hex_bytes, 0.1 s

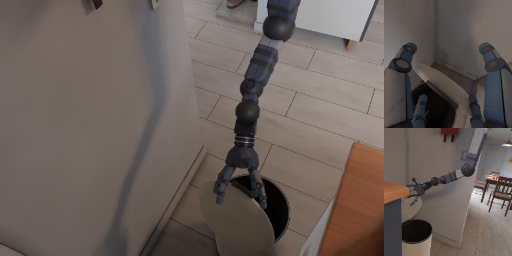R 44 925 390, -16 59 -79, -75 45 49, 150, tips 0 -86 147, 86 0 147, -1 86 147, -86 0 147. Base. Camera 1682, -8 82 57, 99 10 0

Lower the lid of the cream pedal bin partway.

7547FD79B7F97EB7C4000800800800800800800800800800800800800800800800
